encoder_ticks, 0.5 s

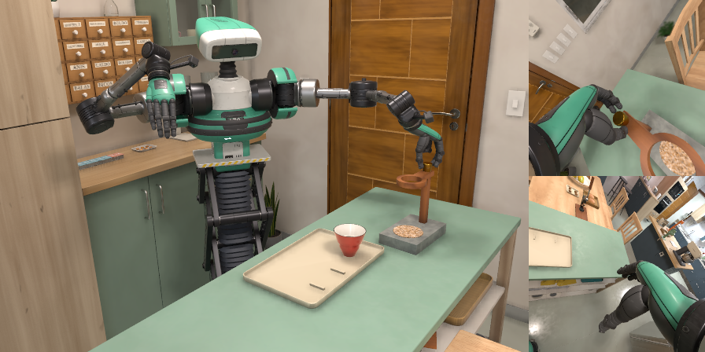R joints 84 60 -46 114 -108 100 -136, 464 -245 397, 0 0 -100, 100 0 0, 96, tips 15 -12 123, 21 106 124, 4 106 125, -13 107 122, -28 104 102. L joints 94 60 -88 71 54 -104 104, 522 526 231, 1 0 -100, 15 -99 0, 35, tips 15 -22 125, 24 -72 126, 6 -71 125, -10 -40 66, -21 -39 60. Torso joints 339. Base. Camera 1775 -296 674, -92 22 -31, 24 97 -3
3007,2733,1520,3344,816,3190,497,96,15,-12,123,21,106,124,4,106,125,-13,107,122,-28,104,102,3113,2726,1051,2858,2660,859,3237,35,15,-22,125,24,-72,126,6,-71,125,-10,-40,66,-21,-39,60,339,0,0,2048

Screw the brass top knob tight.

3007,2733,1520,3344,816,3190,498,96,15,-12,123,21,106,124,4,106,125,-13,107,122,-28,104,102,3112,2734,1051,2872,2659,867,3225,24,15,-28,125,24,-65,126,6,-67,125,-10,-40,66,-21,-39,60,339,0,0,2048
